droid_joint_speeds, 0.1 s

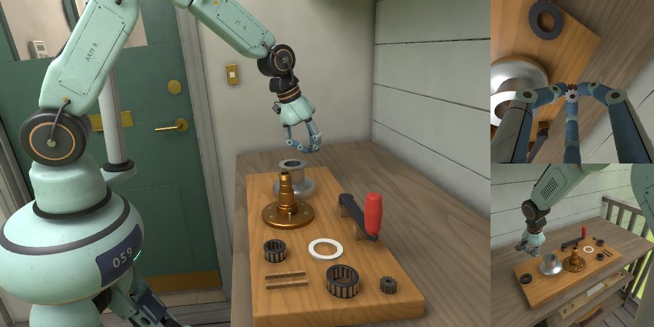R joints -37 26 100 -11 28 26, 455 352 144, 27 20 -94, 90 30 32, 17, tips 0 -16 147, 14 9 146, -15 8 146. Torso joints 267. Camera 587 -465 414, -36 87 -34, 93 34 -11

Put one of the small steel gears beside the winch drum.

[0.21, -0.35, 0.46, -0.07, -0.09, -0.81, 0.98, 0.000, 0.000, 0.000, 0.000, 0.000, 0.000, 0.000, 0.000, 0.000, 0.000]
